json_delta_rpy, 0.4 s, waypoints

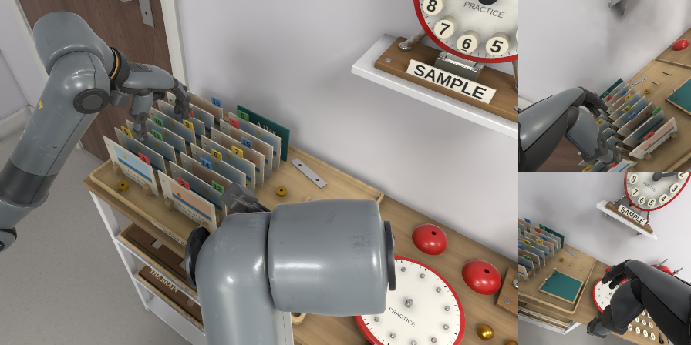R 481 -249 302, -5 16 -99, 100 -3 -6, 72, tips 17 2 124, 28 90 125, 6 92 125, -13 40 67. L 543 144 243, 2 1 -100, -100 -2 -2, 72, tips 17 -2 124, 28 -90 125, 6 -91 125, -13 -40 67. Base. Camera 252 -340 727, 50 43 -75, 67 -74 2

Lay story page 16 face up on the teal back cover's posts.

{"right": {"position": {"x": 31.8, "y": 29.1, "z": -26.3}, "rotation": {"roll": 15.2, "pitch": 5.5, "yaw": -3.0}, "grip": 0.39, "thumb": {"thumb_x": 0.0, "thumb_y": 18.3, "thumb_z": -0.1}, "index": {"index_x": -1.7, "index_y": -19.7, "index_z": 0.1}, "middle": {"middle_x": 0.0, "middle_y": -19.6, "middle_z": 0.0}, "ring": {"ring_x": 0.1, "ring_y": 0.0, "ring_z": -0.1}}, "left": {"position": {"x": 88.2, "y": 37.9, "z": -21.9}, "rotation": {"roll": 0.0, "pitch": -2.3, "yaw": 2.2}, "grip": 0.39, "thumb": {"thumb_x": 0.0, "thumb_y": -18.3, "thumb_z": -0.1}, "index": {"index_x": -1.7, "index_y": 19.7, "index_z": 0.1}, "middle": {"middle_x": 0.0, "middle_y": 19.6, "middle_z": 0.0}, "ring": {"ring_x": 0.2, "ring_y": 0.5, "ring_z": 0.1}}}
